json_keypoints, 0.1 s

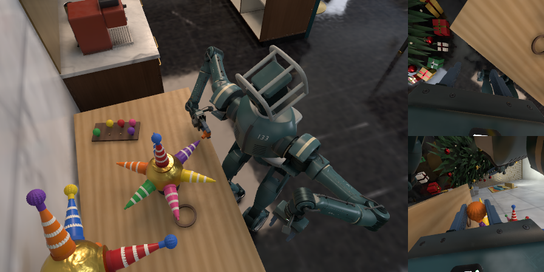R 143 -238 135, 31 95 -1, 1 0 100, 39. L 335 337 269, 25 0 -97, 0 -100 0, 66. Base. Camera 764 387 1334, -40 -43 -81, -72 70 -1
{"right": {"points": [105.0, -352.0, 135.4, 142.6, -238.2, 105.5, 143.0, -238.0, 164.1]}, "left": {"points": [305.1, 337.9, 385.3, 334.7, 294.4, 269.2, 335.0, 380.6, 268.9]}, "base": [0.0, 0.0, 0.000]}

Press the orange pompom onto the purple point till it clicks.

{"right": {"points": [113.8, -352.0, 134.7, 150.5, -237.7, 107.3, 149.8, -237.5, 162.2]}, "left": {"points": [305.1, 337.9, 385.4, 334.7, 294.3, 269.2, 335.0, 380.6, 269.0]}}
